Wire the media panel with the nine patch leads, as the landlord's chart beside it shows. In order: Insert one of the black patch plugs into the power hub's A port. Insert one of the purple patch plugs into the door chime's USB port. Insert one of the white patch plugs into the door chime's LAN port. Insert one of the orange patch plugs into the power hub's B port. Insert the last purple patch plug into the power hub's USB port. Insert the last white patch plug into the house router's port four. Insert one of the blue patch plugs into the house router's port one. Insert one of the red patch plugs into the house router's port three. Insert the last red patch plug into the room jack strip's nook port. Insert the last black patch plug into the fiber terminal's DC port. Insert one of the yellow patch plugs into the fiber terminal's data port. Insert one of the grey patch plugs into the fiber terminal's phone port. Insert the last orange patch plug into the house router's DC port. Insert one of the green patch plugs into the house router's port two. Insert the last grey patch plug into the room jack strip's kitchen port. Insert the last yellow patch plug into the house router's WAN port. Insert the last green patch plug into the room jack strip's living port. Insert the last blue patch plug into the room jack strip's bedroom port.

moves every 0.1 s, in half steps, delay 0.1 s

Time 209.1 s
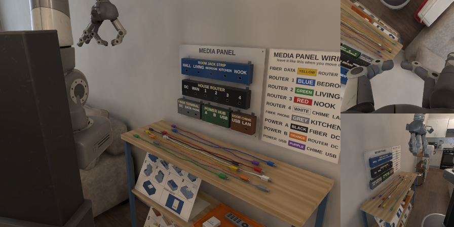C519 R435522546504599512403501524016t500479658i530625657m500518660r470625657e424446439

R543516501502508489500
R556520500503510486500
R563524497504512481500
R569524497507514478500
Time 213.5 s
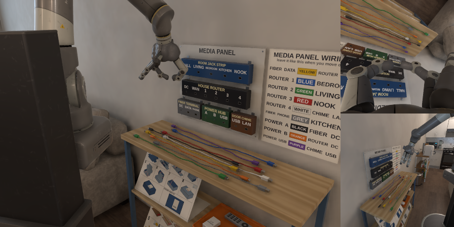C519 R499557530511592537409494542016t500479658i530625657m500518660r470625657e429447444

hold
hold
R504502499498502501500
R515516490498516501500
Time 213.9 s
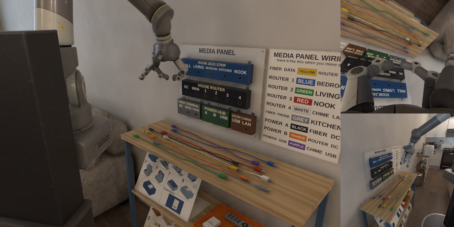C519 R499557530512593536410495542016t500479658i530625657m500518660r470625657e429447444

R528534483498528501500
R531540480496534501500
R533540479496536501500
R533540479497534503500
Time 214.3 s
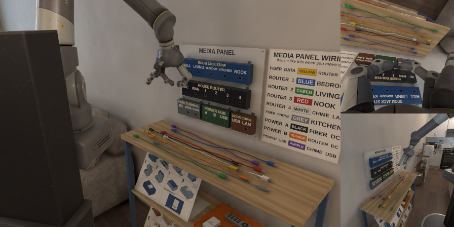C519 R505565526518593531421495561016t500479658i530625657m500518660r470625657e428448450

R533540479497534503500
R533540479496534501500
R533540479496534501500
R533540479498534501500
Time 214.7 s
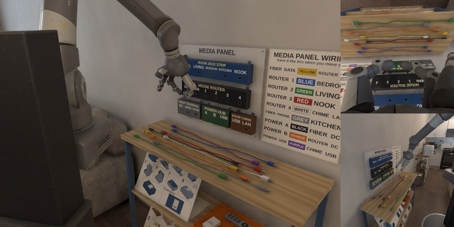C519 R513574521523595523440495580016t500479658i530625657m500518660r470625657e427451463

R533540479499534503500
R530540478497534503500
R533540479497534503500
R533540479499534503500
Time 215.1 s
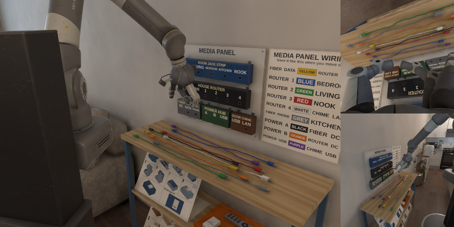C519 R520583516526596515463496593016t500479658i530625657m500518660r470625657e428457476

R533540479499534503500
R533540479499534503500
R531540480499534503500
R533540479500534504500
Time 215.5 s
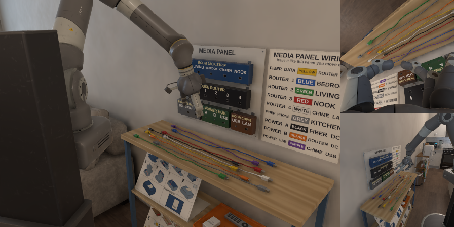C519 R528592511526596507489496599016t500479658i530625657m500518660r470625657e432465488

R533538479501534504500
R532540477501534502500
R533540479499534503500
R533540479500534504500
